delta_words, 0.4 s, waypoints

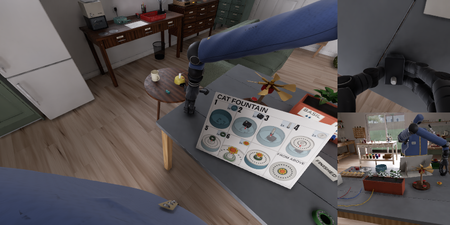R 132 611 576, 1 100 1, -34 1 -94, 31, tips 0 -27 176, 15 27 178, -15 27 178. Base. Camera 1426, 0 75 66, 100 0 0

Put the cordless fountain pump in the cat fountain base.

R up 29 close 15t500514495i500489497m500489497 B500500500
